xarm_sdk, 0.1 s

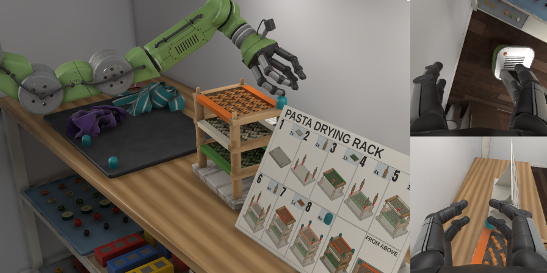R 535 -735 283, -9 -82 -56, -99 10 0, 37, tips 18 -26 147, 18 27 147, -18 24 145, -18 -26 147. L 245 438 67, 0 0 -100, 0 -100 0, 126, tips 18 74 147, 18 -74 147, -18 -74 147, -18 74 147. Base. Camera -744 -1438 803, 73 55 -41, 58 -81 -5
right.set_servo_cartesian([534.6, -735.1, 283.2, 179.5, -55.7, -95.4])
right.set_gripper_position(251)
right.move_thumb(18.5, -26.5, 147.0)
right.move_index(18.4, 26.8, 146.8)
right.move_middle(-18.4, 24.0, 145.2)
right.move_ring(-18.4, -26.3, 146.8)
left.set_servo_cartesian([245.4, 438.3, 67.3, 179.8, 0.1, 0.0])
left.set_gripper_position(850)
left.move_thumb(18.4, 74.0, 146.6)
left.move_index(18.4, -74.1, 146.5)
left.move_middle(-18.4, -74.1, 146.5)
left.move_ring(-18.4, 74.1, 146.5)
base.move(0.0, 0.0, 0.0)

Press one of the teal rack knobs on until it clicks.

right.set_servo_cartesian([535.0, -736.7, 271.4, 179.8, -55.0, -95.2])
right.set_gripper_position(250)
right.move_index(18.4, 27.3, 146.8)
right.move_middle(-18.4, 28.4, 147.0)
right.move_ring(-18.4, -26.1, 146.7)
left.set_servo_cartesian([246.0, 437.1, 68.0, 180.0, 0.1, 0.0])
base.move(-0.2, -0.1, 0.0)
